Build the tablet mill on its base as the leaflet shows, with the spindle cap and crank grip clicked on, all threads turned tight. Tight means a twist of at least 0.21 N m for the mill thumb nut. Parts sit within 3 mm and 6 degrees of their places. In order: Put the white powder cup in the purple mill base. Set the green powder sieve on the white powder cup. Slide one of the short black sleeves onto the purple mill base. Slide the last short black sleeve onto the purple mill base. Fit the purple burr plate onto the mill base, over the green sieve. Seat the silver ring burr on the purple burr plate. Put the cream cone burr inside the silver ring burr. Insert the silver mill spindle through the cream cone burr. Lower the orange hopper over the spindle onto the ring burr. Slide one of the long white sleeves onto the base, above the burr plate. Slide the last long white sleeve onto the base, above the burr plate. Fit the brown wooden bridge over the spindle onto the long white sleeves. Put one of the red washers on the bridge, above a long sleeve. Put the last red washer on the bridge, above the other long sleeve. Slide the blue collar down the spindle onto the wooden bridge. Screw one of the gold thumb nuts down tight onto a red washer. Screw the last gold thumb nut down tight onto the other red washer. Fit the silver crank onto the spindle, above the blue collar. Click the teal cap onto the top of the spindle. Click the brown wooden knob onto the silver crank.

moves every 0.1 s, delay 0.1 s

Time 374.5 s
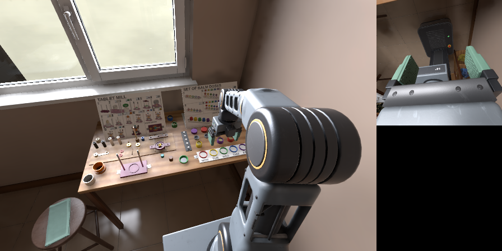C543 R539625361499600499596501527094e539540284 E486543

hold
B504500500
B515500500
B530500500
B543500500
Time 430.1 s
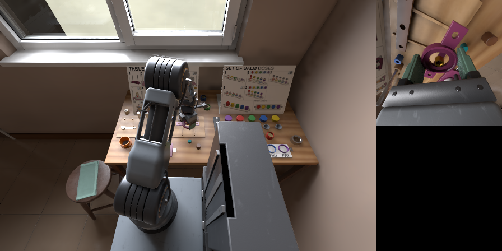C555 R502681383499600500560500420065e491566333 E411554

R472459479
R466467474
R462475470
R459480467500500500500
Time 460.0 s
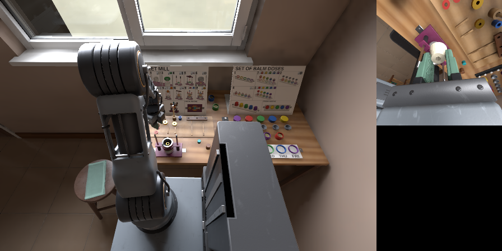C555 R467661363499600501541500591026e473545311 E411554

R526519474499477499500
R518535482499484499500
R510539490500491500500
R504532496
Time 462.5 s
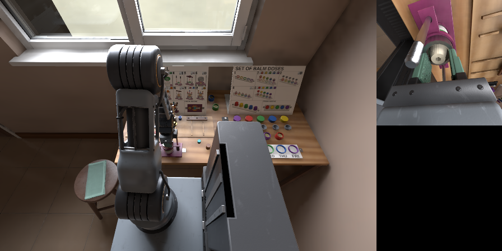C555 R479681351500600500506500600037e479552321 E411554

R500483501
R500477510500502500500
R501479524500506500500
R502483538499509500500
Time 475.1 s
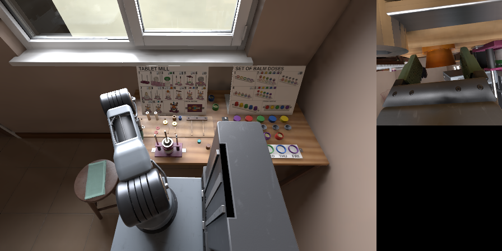C555 R427698362516570431597500523076e444602343 E411554

hold
hold
hold
hold
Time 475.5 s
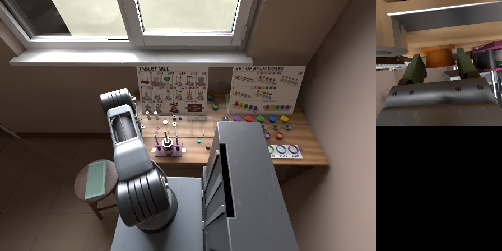C555 R427698362516571431597500523059e445602343 E411554

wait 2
R500499500500500500492
hold
R500500500
hold
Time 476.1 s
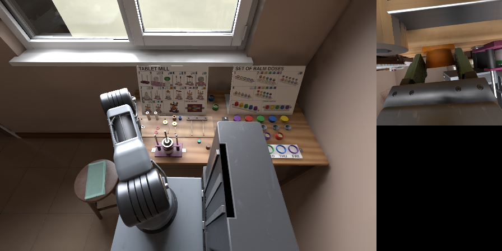C555 R427698362516571431597500523058e445602343 E411554

hold
hold
hold
R500488500
R501475500
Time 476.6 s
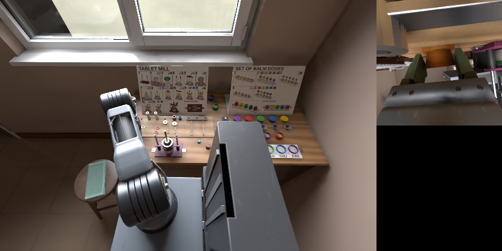C555 R427698362516571431597500523058e445602343 E411554

R503462499500501500500
R507454498
R513451497500502500500
R520452496499503499500
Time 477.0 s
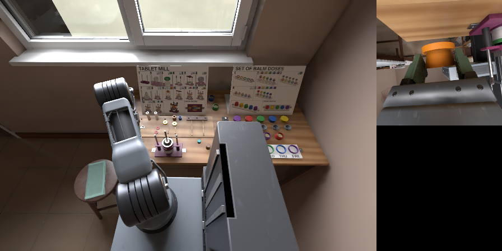C555 R429681361515571431598501522058e447589340 E411554

R527456494499503499500
R532461493499504500500
R537465491500505500500
R540468491500505500500
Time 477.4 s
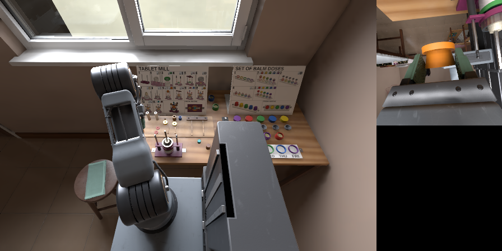C555 R441663359511571430599501516058e455572335 E411554

R541469491499504500500
R541469491499505500500
R541470491500505499500
R541471491500505499500
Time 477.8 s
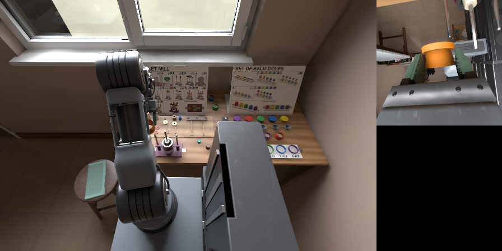C555 R458650356505571430600501508058e466560329 E411554

R539477492499505500500
R536485493499504500500
R526498495500503500500
R514507497
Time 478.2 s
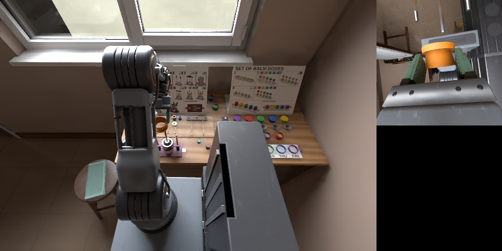C555 R474641353501571429600501502058e475553322 E411554

R505508499
hold
hold
hold
R500508501
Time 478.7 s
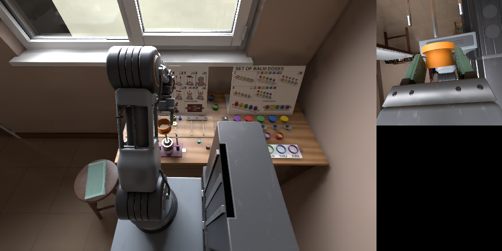C555 R476644352500571430600501501058e477553323 E411554

R500517501499500500500
R500519500
R500516500
R500515500
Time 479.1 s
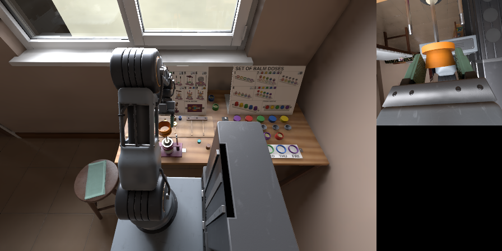C555 R476649352500570429600501501058e477556326 E411554

R500515500
R500515500
R500515500
R500514500
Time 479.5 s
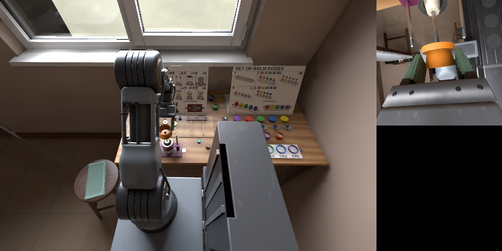C555 R476656352500570429600501501058e477559329 E411554

R500514500
R500515500
R500515500
R500515501
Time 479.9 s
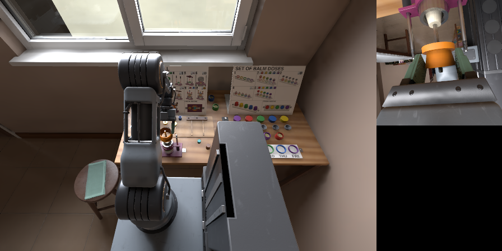C555 R476662352500570429600501501058e477563332 E411554

R500515500
R500515500
R500514500
R500512500
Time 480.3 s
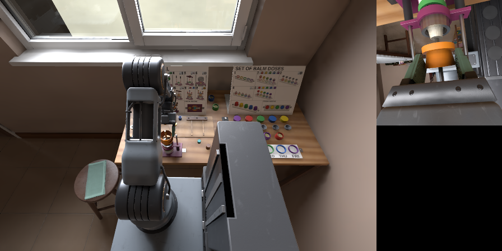C555 R476668353500570429600501501058e477567336 E411554

R500511500
R500507500
hold
hold
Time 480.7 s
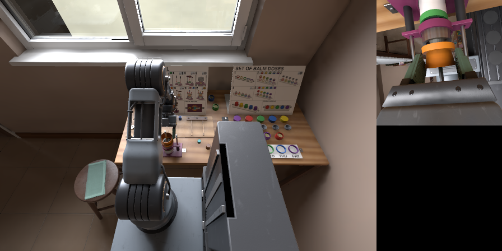C555 R476673353500570429600501501058e477570337 E411554

hold
hold
R499502500
R499504500
R500505500
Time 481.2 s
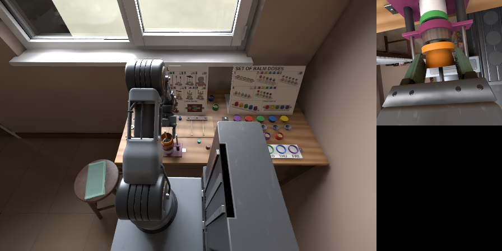C555 R476674353500570429600501501058e477570338 E411554

R500504500
R500504500
R500505500
R500505500
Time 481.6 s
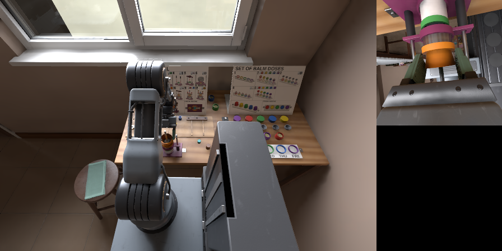C555 R476675353500570429600501501058e477571339 E411554

R500504500
R500502500
R500501500
hold
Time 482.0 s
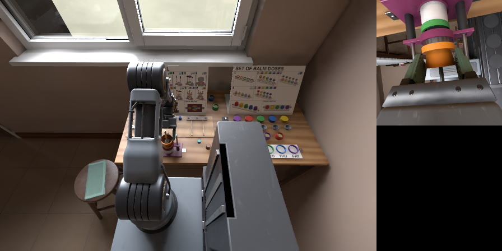C555 R476677353500570429600500501058e477572339 E411554

hold
R500500500
hold
hold
hold
R500500500500500500510
R500500500500500500508
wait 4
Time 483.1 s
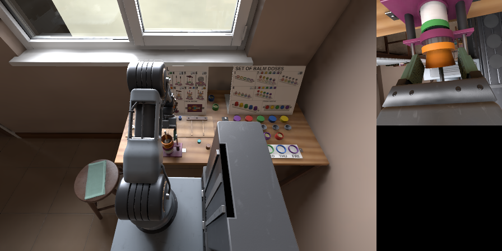C555 R476677353500570429600500501066e477572339 E411554

R500496500
R500487500
R500478500500500500468
R500473499
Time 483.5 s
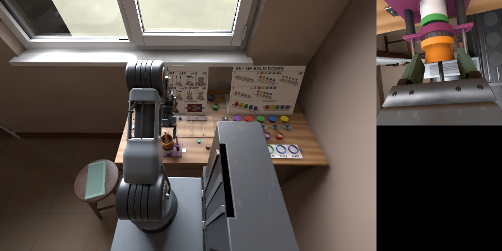C555 R476673353500570429600500501062e477571338 E411554

R500470500
R499467501501500500500
R497468505502498501500
R491475513505493503500
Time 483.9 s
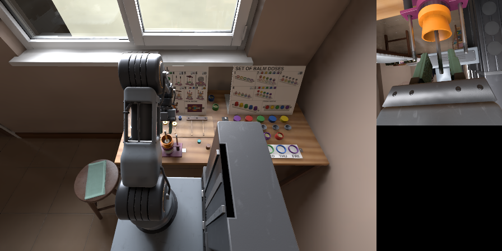C555 R476660353500571430600501501034e477562332 E411554

R485488523509488505500
R479504533513484506500
R475515540515481507500
R472519542517479508500
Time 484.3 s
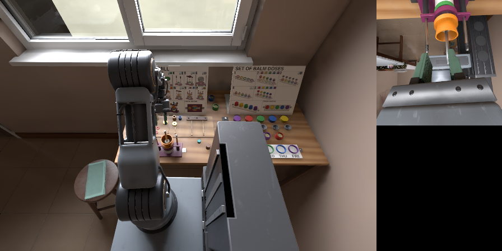C555 R470656362506580440598506517034e473560329 E411554

R471520543518479509500
R471521543518479509500
R471521544518479509500
R471520544518479509500
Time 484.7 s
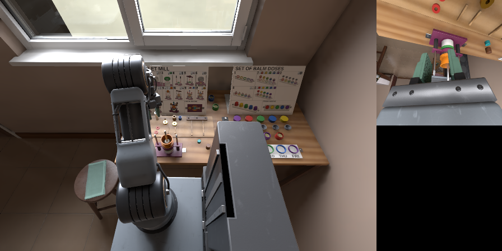C555 R456666382509594466585510552034e466565333 E411554

R471520543518479509500
R472521542517480508500
R476521536515483507500
R483520524511488505500
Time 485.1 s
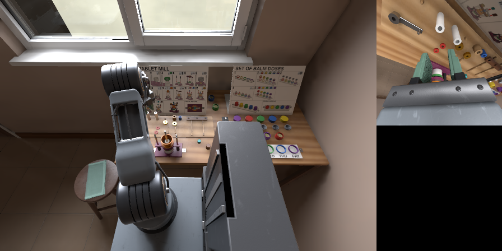C555 R444674399503600492565504576034e461572337 E411554

R491516513506494503500
R497509505
hold
hold
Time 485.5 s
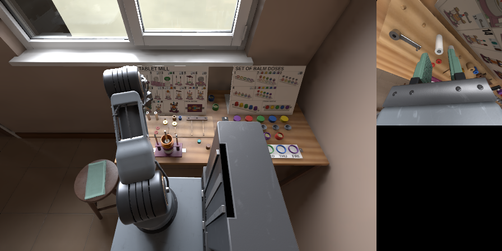C555 R440679404500600499558501581034e459578340 E411554

hold
R500509500
R500518500
R500522500
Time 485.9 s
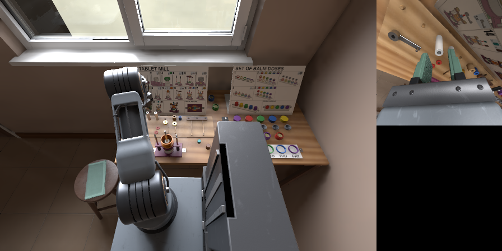C555 R440682404500600499559501581034e459578340 E411554

R500518500
R500510499
hold
R500500500
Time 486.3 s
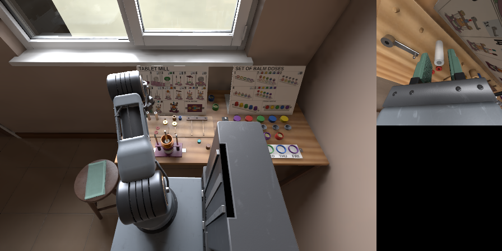C555 R440688404500600499559501581034e458583342 E411554

R500500500501499500476
hold
R500500500500500500500
hold
hold
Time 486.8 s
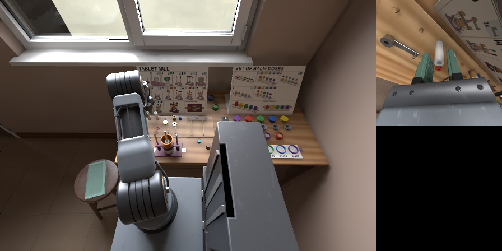C555 R440688404499600500558500581024e458583342 E411554

hold
hold
hold
R500490499
R501479498
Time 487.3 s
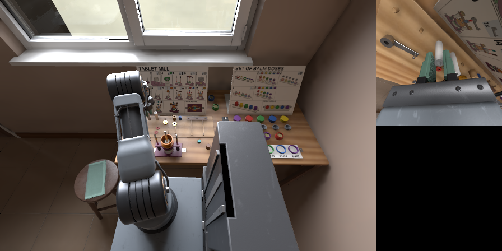C555 R440688404499600500558501581017e458583342 E411554

R504467490
R508462480
R513463468
R516468460
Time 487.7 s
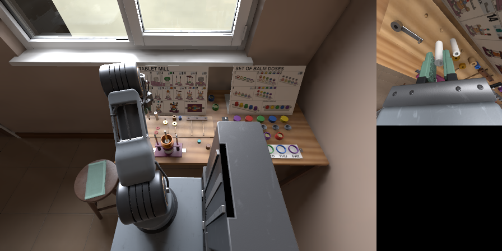C555 R442676400499600500558500581017e460572337 E411554

R517471456499499500500
R518471456
R518471456
R518471455
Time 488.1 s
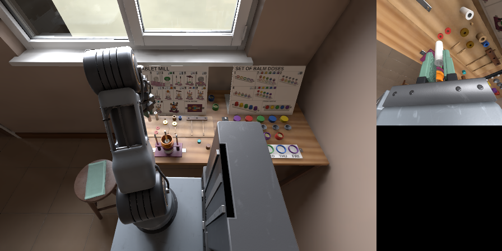C555 R451661380499600500557500582017e465554323 E411554

R518471455
R517471456
R517473457499499499500
R516478460
